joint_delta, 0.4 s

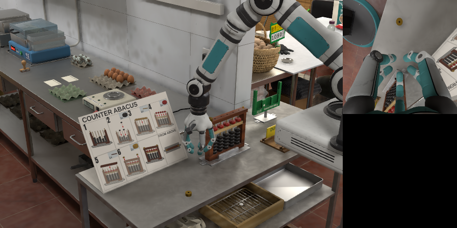R joints -23 45 105 0 29 46, 531 200 148, -1 0 -100, 91 -41 -1, 38, tips 0 -27 146, 25 -9 146, 16 22 146, -16 22 146, -26 -8 146. Torso joints 866. Base. Camera -635 1212 987, 73 -55 -41, -61 -79 0

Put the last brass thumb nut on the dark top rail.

R457542493504463372499t500501500i499500500m500500500r500500500l500500500
